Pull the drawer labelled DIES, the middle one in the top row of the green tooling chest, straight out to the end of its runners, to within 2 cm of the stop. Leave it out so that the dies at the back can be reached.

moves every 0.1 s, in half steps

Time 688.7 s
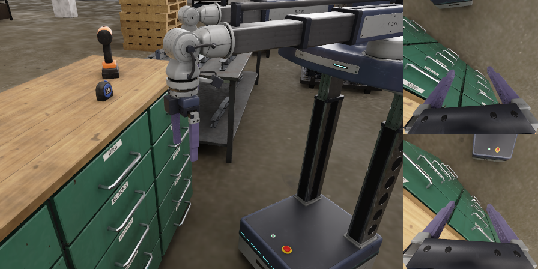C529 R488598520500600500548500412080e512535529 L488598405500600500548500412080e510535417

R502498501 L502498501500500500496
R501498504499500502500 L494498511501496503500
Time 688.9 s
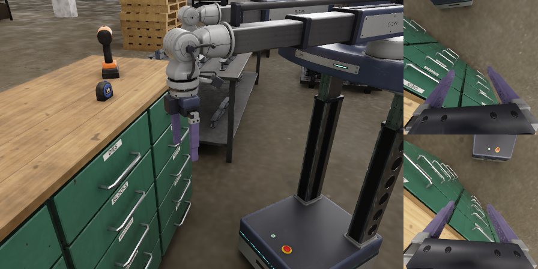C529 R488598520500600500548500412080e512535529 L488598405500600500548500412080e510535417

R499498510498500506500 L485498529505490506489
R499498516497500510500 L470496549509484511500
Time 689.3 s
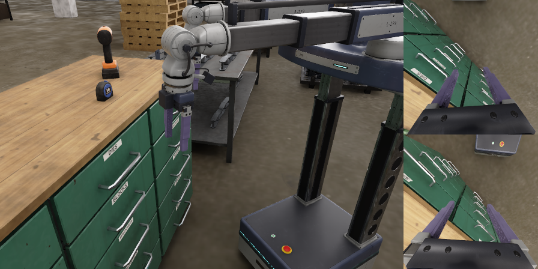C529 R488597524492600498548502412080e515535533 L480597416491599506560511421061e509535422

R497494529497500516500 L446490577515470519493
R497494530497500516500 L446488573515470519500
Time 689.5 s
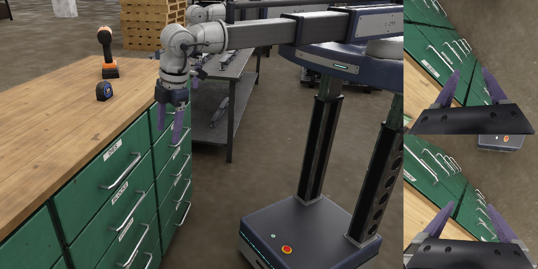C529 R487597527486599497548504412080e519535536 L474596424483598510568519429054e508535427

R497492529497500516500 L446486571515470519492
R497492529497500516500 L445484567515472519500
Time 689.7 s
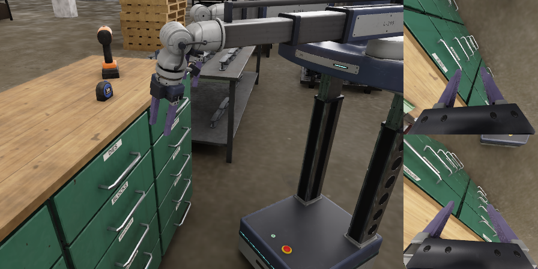C529 R487596529482598496548505412080e522535539 L470595430477597512572525436046e507535432

R497490529497500516500 L445482562515472517494
R498488527497500516500 L444480558515472517500
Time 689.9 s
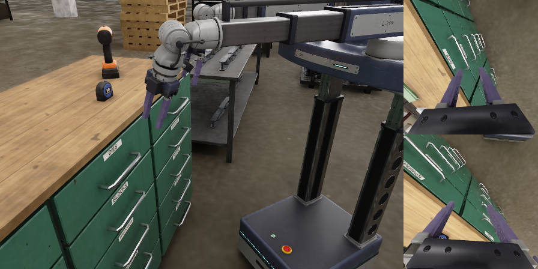C529 R487596532477597495548507412080e525535543 L464594437470594515577533445040e506535437

R498488527497500518500 L444478558515470519500
R500488527497500516500 L447478555515470519500
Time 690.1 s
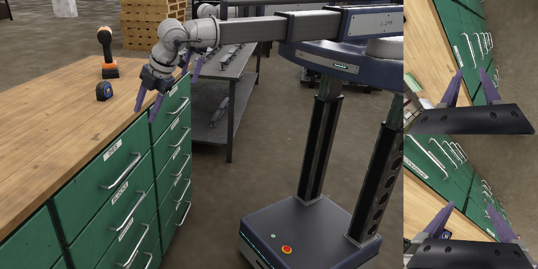C529 R486594536469595493547509412080e529535546 L456591444460590516580543459040e505535441

R500486527495500515500 L448476553513472519500
R499486525496500513500 L453476542512476516500
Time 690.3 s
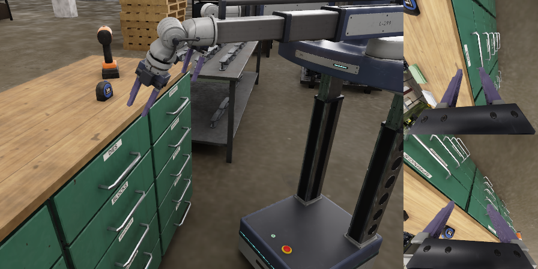C529 R486593539464593491546510412080e532535549 L450589450452586516581550469040e504535446

R498488518499500510500 L465480531510482514500
R499492510500500506500 L478486516506488508500
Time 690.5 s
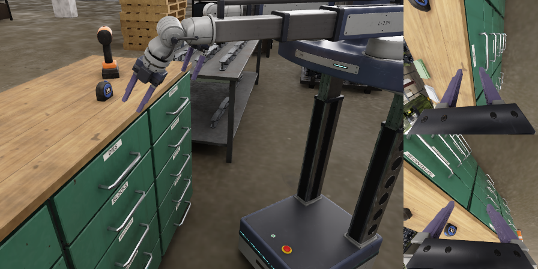C529 R486592540461592491546511412080e534535551 L447587452448584515580554476040e504535450

hold
R500498500 L499496502
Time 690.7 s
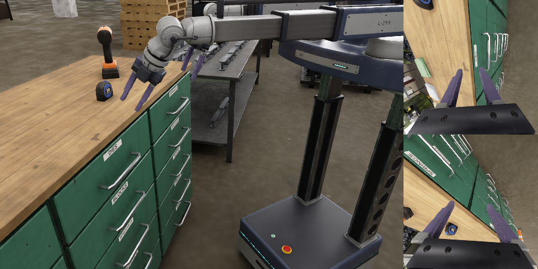C529 R485592541461591491546511412080e535535552 L446587453447583515580555477040e503535451

hold
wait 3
R502504501e500506500 L503504499e501506498
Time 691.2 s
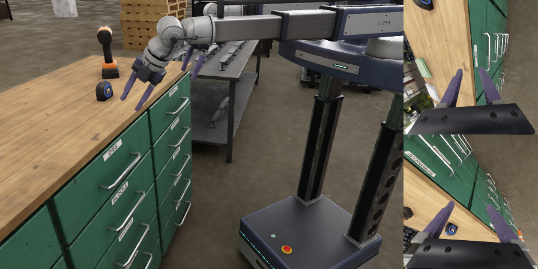C529 R485592541461591491546511412080e535535552 L446587453447583515580555477040e504535451

R502514501e500516500 L502514501e501516498
R500524500e500526500 L500524500e500526500
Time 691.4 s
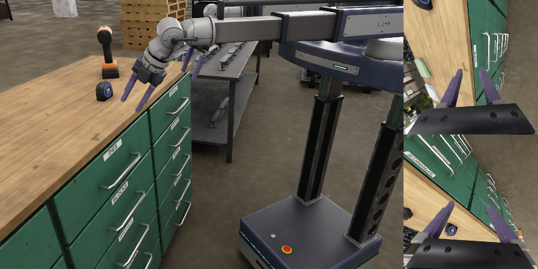C529 R486594541461591491546511412080e535536552 L446589453447583515580555477040e504536451

R501534498e500536500 L500534500e500536500
R501542498e498542499 L501542498e498542499
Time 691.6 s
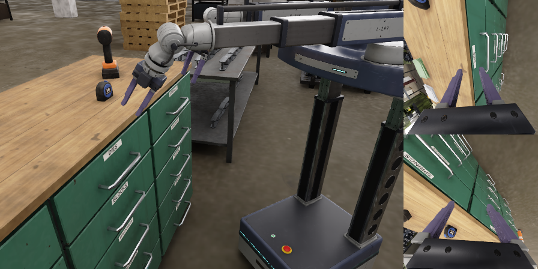C529 R485597541461591491546511412080e535540552 L446592453447583515580555477040e503540451

R502550501e496544499 L503550499e496544501
R502554501e492544500 L502554501e494544500
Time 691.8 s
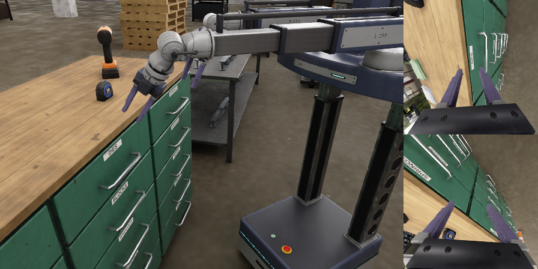C529 R485602541461592491546511412080e534545552 L446597453448584515580555477040e503545451

R500554500e494544500 L500552500e494544500
R500554500e496544499 L500552500e496544501
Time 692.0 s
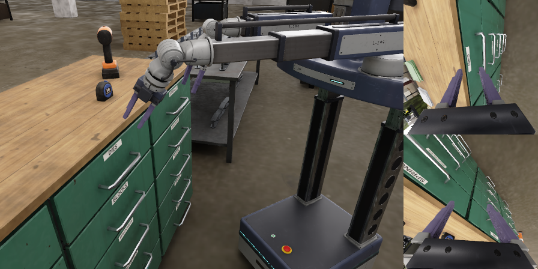C529 R485606541462592491546511412080e534550552 L446602453448584515581554476040e503550451

R502552501e498544499 L503550499e498544499
R503550499e500544500 L502548501e500544500
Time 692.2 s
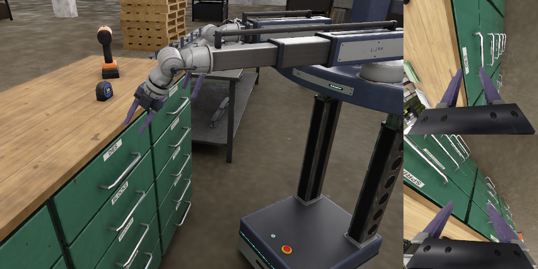C529 R485613541462592491546511412080e534555552 L446608453449584515581553476040e503555451

R501554498e498544499 L500552500e498544499
R500554500e496544499 L500552500e496544499
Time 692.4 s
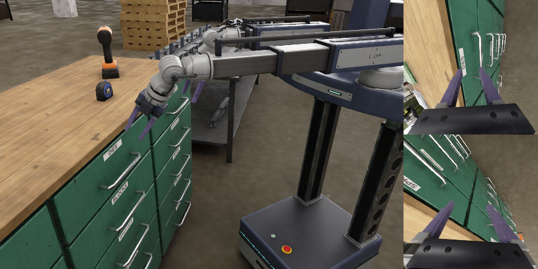C529 R486616541462592491546511412080e534560551 L446612453448584515581554476040e503560451

R500552500e498544499 L500550500e498544499
R502552501e500544500 L503550499503500505500e501544498
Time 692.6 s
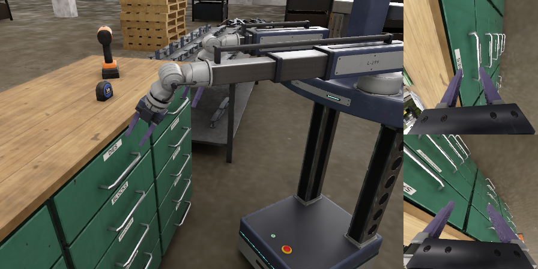C529 R485623541462592491546511412080e534565552 L446618453449585515581553476040e502565451

R503550499e500544500 L503548499e501544498
R502552501e500544500 L502550501e500544500
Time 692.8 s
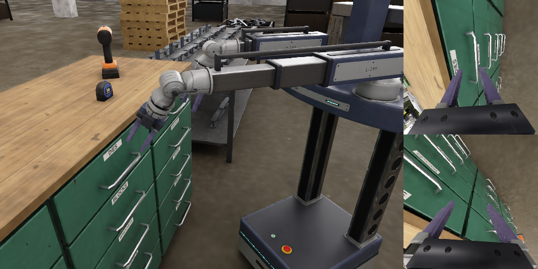C529 R485628541462592491546511412080e534570552 L446623453448584515581554477040e503570451

R500554500e498544499 L500552500e497544501
R500552500e498544499 L500552500e497544501
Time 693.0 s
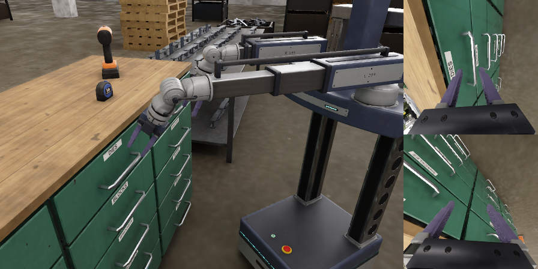C529 R485633541462592491546511412080e534575552 L446628453448584515581554477040e503575451

R501552498e498544499 L501552498e499544502
R503552499e500544500 L502550501e500544500
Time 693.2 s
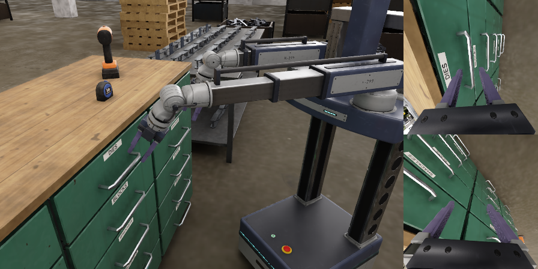C529 R485636541462592491546511412080e534580551 L446632453449584515581554477040e502580451

R502552501e500544500 L502550501e500544500
R502548501e502544501 L502546501e502544501
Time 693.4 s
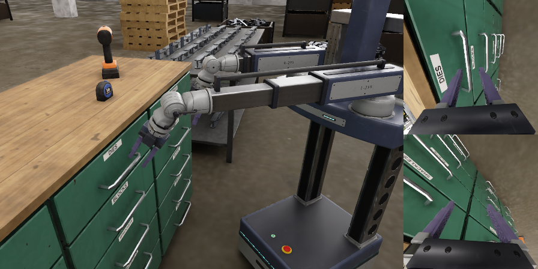C529 R486643541462592491546511412080e534585551 L446638453448584515581554477040e503585451

R500542500e506544502 L501540498e506544500
R500530500e506534502 L501528498e507534498
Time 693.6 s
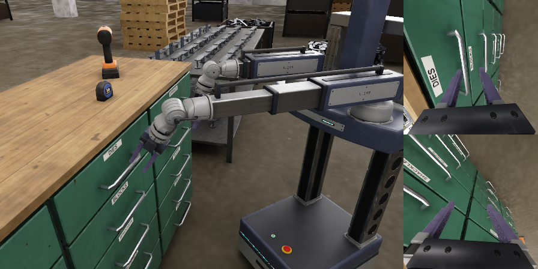C529 R485647541461592491546511412080e534590552 L446642453447584515580555477040e503590451

R502516501e502518501 L502514501e502518501
L502502501
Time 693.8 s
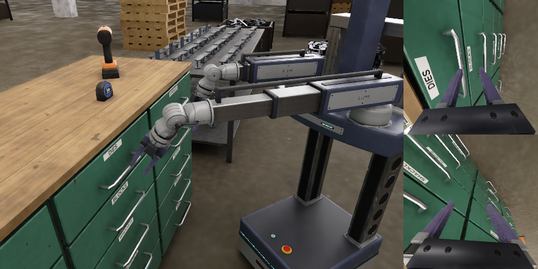C529 R485650541461591491546511412080e535592552 L446645453447583515580555477040e504592450

hold
hold
hold
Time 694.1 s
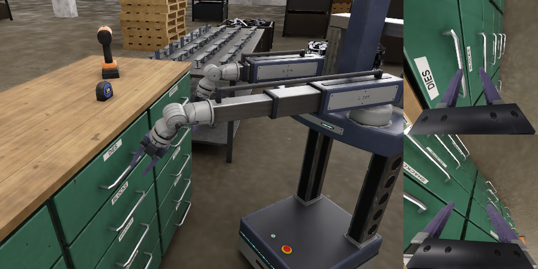C529 R486650541461591491546511412080e535592552 L446645453447583515580555477040e504592450

L486496504
L472496508499500502500
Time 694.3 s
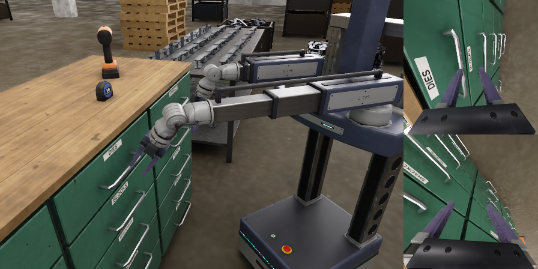C529 R486650541461592491546511412080e535592552 L446644453447583515580555477040e503592451

L463500509500500500500
L464506508498500493500
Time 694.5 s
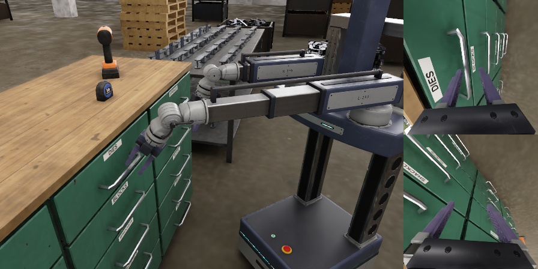C529 R486650541461592491546511412080e535592552 L441644454447583515580555477040e499592451

L471516506496500486500
L480522504494500479460
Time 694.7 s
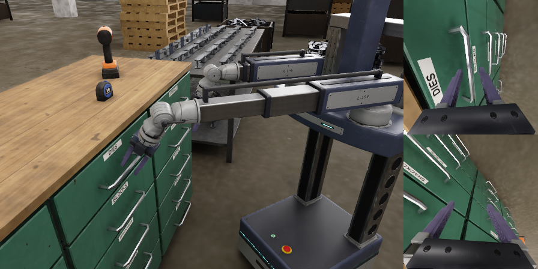C529 R486650541461592491546511412080e535592552 L438646455451586514583551476040e493592452

L489520501494500479500
L496516501495500482500
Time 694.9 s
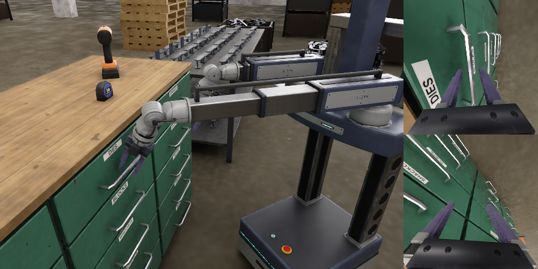C529 R485650541461592491546511412080e535592552 L436649455458590512586544475040e487592454

R501498498 L502508501
L503502499499500497500
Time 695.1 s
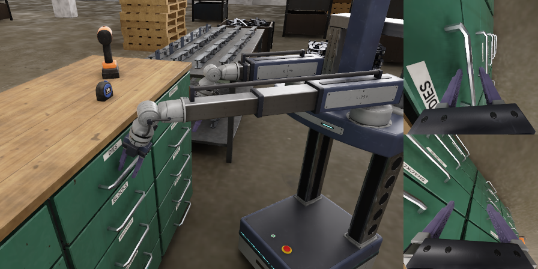C529 R485650541461592491546511412080e535592552 L436650455462592511588539475040e484592454

L503498499
hold
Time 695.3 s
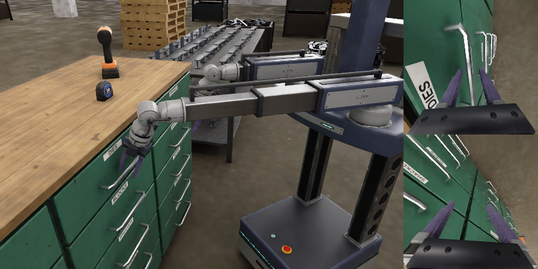C529 R485650541461592491546511412080e535592552 L436650455462592511588539474040e484592454

L500498500500500500500
hold
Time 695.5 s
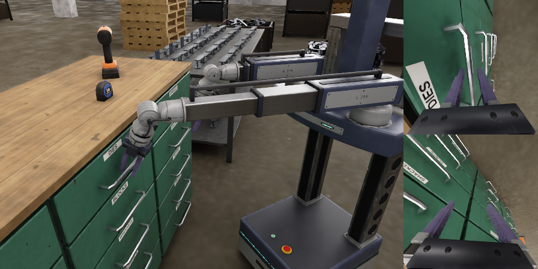C529 R485650541461592491546511412080e535592552 L436650455462592511588539474030e484592454

hold
hold
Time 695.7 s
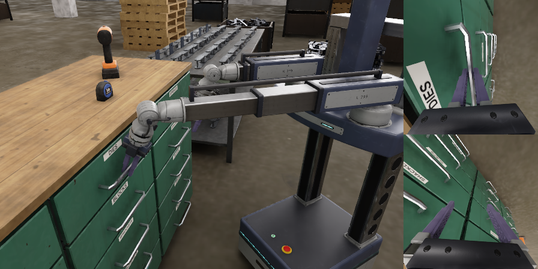C529 R485650541461592491546511412080e535592552 L436650455462592511588539474014e484592454

hold
L520498496
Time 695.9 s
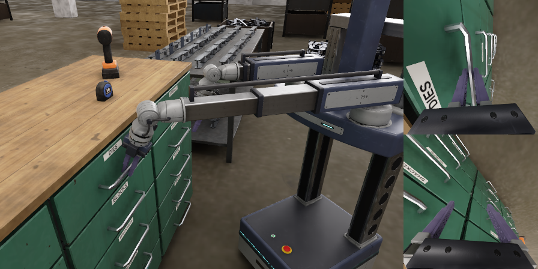C529 R485650541461592491546511412080e535592552 L436650455462592511588539474014e484592454

L539498489
L567498481
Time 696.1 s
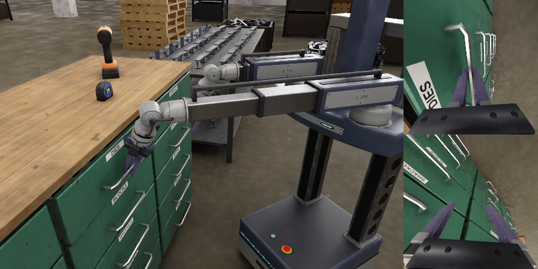C529 R485650541461592491546511412080e535592552 L439650454462592511588540474014e487592453

L583498476
L601498471
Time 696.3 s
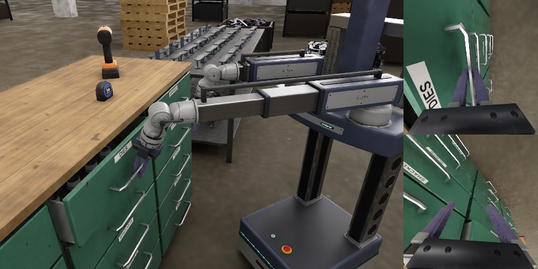C529 R485650541461592491546511412080e535592552 L445650453462592511588540474014e495592452

L611498468
L618498466
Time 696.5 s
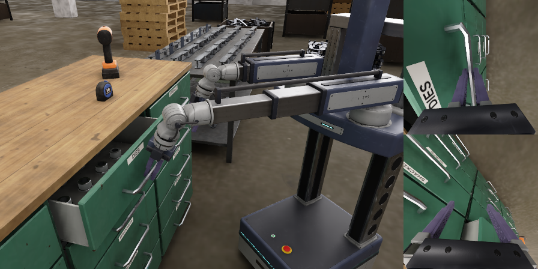C529 R485650541461592491546511412080e535592552 L455650450462592511588540474014e506592449

L616498465
L616498465
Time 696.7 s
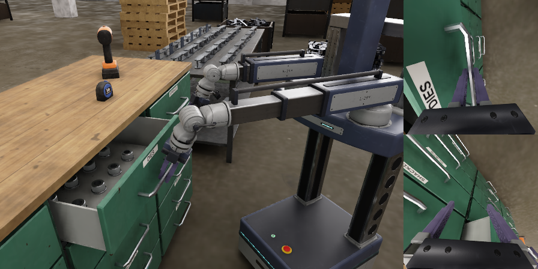C529 R485650541461592491546511412080e535592552 L471650445462592511588540474014e518592447

L613498466
R502496501 L613498466
